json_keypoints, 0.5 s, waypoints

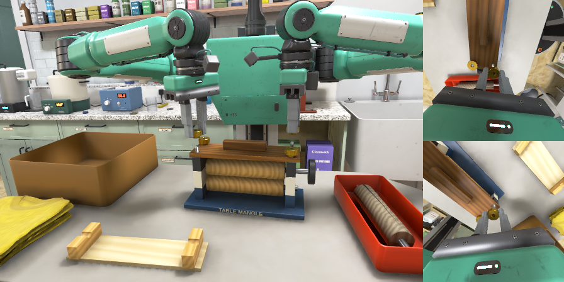R 542 -117 178, -2 0 -100, 75 -66 -1, 25. L 510 93 179, -1 0 -100, -98 20 0, 25. Base. Camera 1138 32 334, -94 -18 -29, -17 98 -5
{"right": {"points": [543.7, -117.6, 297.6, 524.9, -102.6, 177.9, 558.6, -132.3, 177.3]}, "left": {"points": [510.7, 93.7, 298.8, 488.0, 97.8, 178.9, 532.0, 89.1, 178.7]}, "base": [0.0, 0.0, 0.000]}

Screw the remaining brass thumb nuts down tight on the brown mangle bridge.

{"right": {"points": [543.8, -118.5, 271.8, 529.3, -107.2, 152.0, 554.4, -129.3, 151.6]}, "left": {"points": [509.9, 93.6, 271.3, 492.7, 96.7, 151.4, 525.8, 90.1, 151.2]}, "base": [0.0, -0.1, 0.000]}
